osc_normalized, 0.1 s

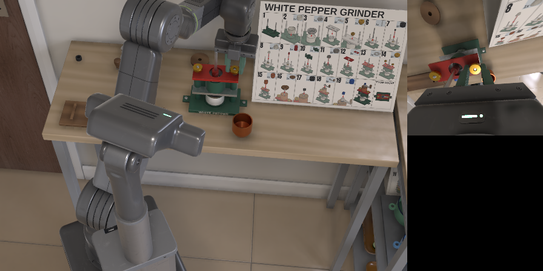R 370 -467 153, 0 0 -100, -60 -80 0, 27. Base. Camera -630 86 1372, 54 -25 -80, -41 -91 1

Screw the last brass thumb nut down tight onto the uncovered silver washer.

[0.000, 0.000, 0.000, 0.003, 0.006, -0.001, 0.33, 0.000, 0.000, 0.000]
